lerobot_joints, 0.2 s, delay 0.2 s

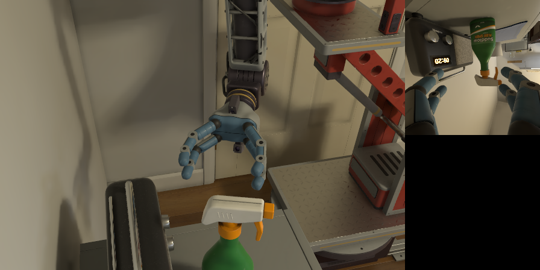R joints -42 65 124 -20 -89 -90, 583 474 158, 46 87 -17, -88 48 6, 106, tips 18 -61 147, 18 61 147, -18 61 147, -18 -61 147. Torso joints 556. Camera 723 976 643, -17 -77 -62, -98 22 -1
{"j1.pos": -42.3, "j2.pos": 65.2, "j3.pos": 124.4, "j4.pos": -19.5, "j5.pos": -89.1, "j6.pos": -89.6, "grip.pos": 84, "thumb_x.pos": 18.4, "thumb_y.pos": -61.2, "thumb_z.pos": 147.0, "index_x.pos": 18.4, "index_y.pos": 60.8, "index_z.pos": 146.6, "middle_x.pos": -18.4, "middle_y.pos": 60.8, "middle_z.pos": 146.6, "ring_x.pos": -18.4, "ring_y.pos": -60.9, "ring_z.pos": 146.5, "t1.pos": 555.6}

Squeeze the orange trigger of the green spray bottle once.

{"j1.pos": -46.1, "j2.pos": 72.3, "j3.pos": 115.7, "j4.pos": -22.0, "j5.pos": -97.0, "j6.pos": -92.8, "grip.pos": 84, "thumb_x.pos": 18.4, "thumb_y.pos": -61.4, "thumb_z.pos": 147.0, "index_x.pos": 18.4, "index_y.pos": 60.4, "index_z.pos": 146.7, "middle_x.pos": -18.4, "middle_y.pos": 60.4, "middle_z.pos": 146.7, "ring_x.pos": -18.4, "ring_y.pos": -60.4, "ring_z.pos": 146.7, "t1.pos": 555.6}
